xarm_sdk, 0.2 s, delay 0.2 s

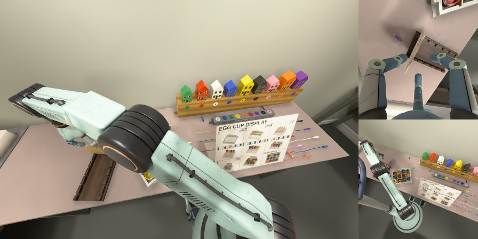R 361 543 193, 0 -1 -100, -96 26 0, 54, tips 0 -35 146, 31 18 147, -31 18 146. Base. Camera 46 196 685, 59 -11 -80, -18 -98 0
arm.set_servo_cartesian([360.6, 543.1, 193.2, -179.8, -0.5, -105.3])
arm.set_gripper_position(326)
arm.move_thumb(0.0, -35.0, 146.3)
arm.move_index(30.7, 17.9, 147.0)
arm.move_middle(-30.5, 17.6, 146.5)
base.move(0.0, 0.0, 0.0)

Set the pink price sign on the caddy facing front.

arm.set_servo_cartesian([366.6, 567.3, 155.6, -179.9, -0.5, -101.5])
arm.set_gripper_position(327)
arm.move_thumb(0.0, -34.5, 146.3)
arm.move_index(31.5, 17.8, 147.1)
arm.move_middle(-30.3, 17.3, 146.4)
base.move(0.0, 0.2, 0.0)
